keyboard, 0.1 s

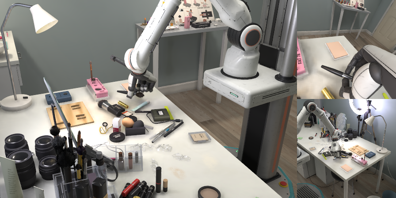R -72 650 1376, -26 96 13, 44 0 90, 3, tips 24 48 155, 26 82 157, 9 62 101, -14 57 90, -30 56 81. Base. Camera 1423, 0 44 90, 100 0 0

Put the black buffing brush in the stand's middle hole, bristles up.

> a3 r8 w2 i1 q2 l1 x2
